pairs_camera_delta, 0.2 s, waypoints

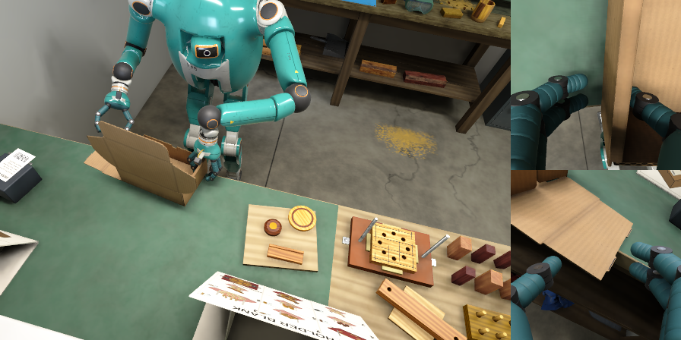R -531 -148 1230, -10 98 -17, -88 -17 -45, 70, tips 0 -44 145, 12 43 147, -12 43 147. L -173 13 1140, -16 72 68, -92 -36 16, 35, tips 0 37 145, 12 -16 146, -12 -15 146. Base. Camera 962, 7 -60 -80

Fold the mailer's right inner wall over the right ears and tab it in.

R: position x=+0 y=+0 z=+1 rotation rx=+0.1 ry=+0.0 rz=+0.0 grip=+1 thumb thumb_x=+0 thumb_y=+0 thumb_z=+1 index index_x=+0 index_y=+0 index_z=+0 middle middle_x=+0 middle_y=+0 middle_z=+0 | L: position x=+0 y=+0 z=+1 grip=+8 thumb thumb_x=+0 thumb_y=-2 thumb_z=+0 index index_x=+0 index_y=-9 index_z=+1 middle middle_x=+0 middle_y=-10 middle_z=+1 | base forward=+0 left=+0 turn_left=+0.0
